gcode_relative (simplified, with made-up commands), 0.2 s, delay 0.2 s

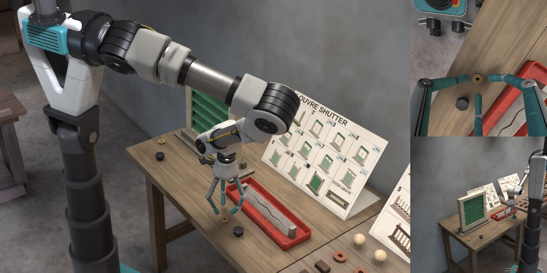R 256 -367 56, -1 0 -100, 91 -41 -1, 43, tips 0 -28 200, 24 14 200, -25 14 200. Base. Camera -870 -965 1206, 71 42 -56, 52 -86 0

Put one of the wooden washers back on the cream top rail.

G91 G1 X0.2 Y-0.2 Z-2.1
